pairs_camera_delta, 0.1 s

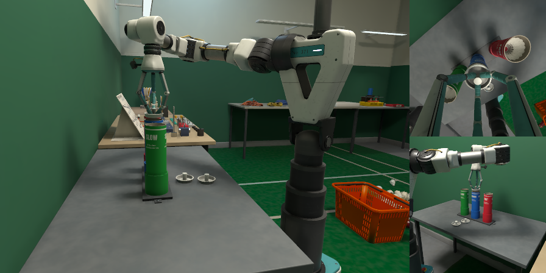R -188 -88 965, -2 98 20, 77 -11 63, 10, tips 0 -11 199, 9 6 199, -11 6 199. Base. Camera 374, 2 -98 -20

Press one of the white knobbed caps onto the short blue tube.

position x=+1 y=+2 z=+1 rotation rx=+0.0 ry=+0.0 rz=-0.2 grip=-10 thumb thumb_x=+0 thumb_y=+13 thumb_z=-5 index index_x=-17 index_y=-9 index_z=-8 middle middle_x=+18 middle_y=-9 middle_z=-7 | base forward=+0 left=+0 turn_left=+0.0
